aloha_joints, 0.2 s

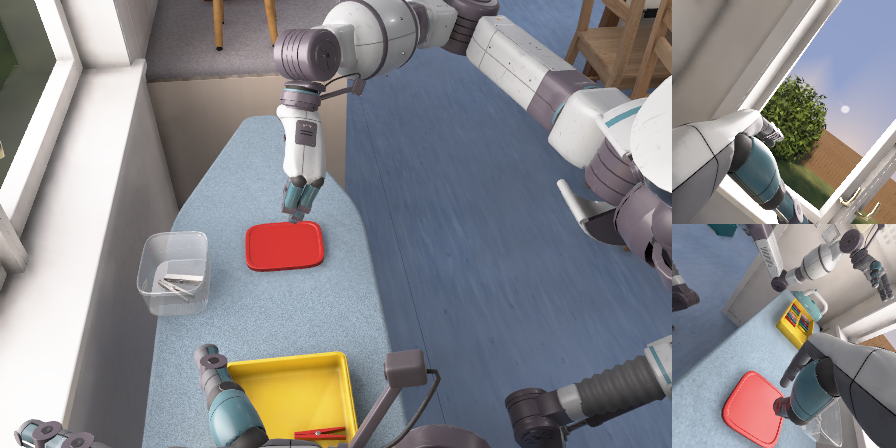R joints 136 75 -86 116 116 -66 -55, 639 -288 984, 26 -2 -96, 1 100 -2, 9, tips 21 37 153, 24 78 155, 9 55 93. L joints 86 31 -6 123 36 -77 87, 788 200 1243, 60 -76 -26, -80 -56 -22, 119, tips 21 14 152, 30 -130 154, 6 -130 154. Torso joints 285. Camera 656 443 1671, -9 -70 -71, -99 12 1
[1.503, 0.534, -0.100, 2.148, 0.631, -1.342, 1.526, 1.00, 0.021, 0.014, 0.152, 0.030, -0.130, 0.154, 0.006, -0.130, 0.154, 2.367, 1.306, -1.507, 2.028, 2.032, -1.157, -0.956, 0.07, 0.021, 0.037, 0.153, 0.024, 0.078, 0.155, 0.009, 0.055, 0.093, 0.285]

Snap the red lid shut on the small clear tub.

[1.503, 0.534, -0.100, 2.147, 0.631, -1.341, 1.526, 1.00, 0.021, 0.013, 0.152, 0.030, -0.130, 0.154, 0.006, -0.130, 0.154, 2.367, 1.305, -1.507, 2.027, 2.033, -1.158, -0.956, 0.12, 0.021, 0.031, 0.154, 0.024, 0.087, 0.156, 0.008, 0.055, 0.100, 0.285]
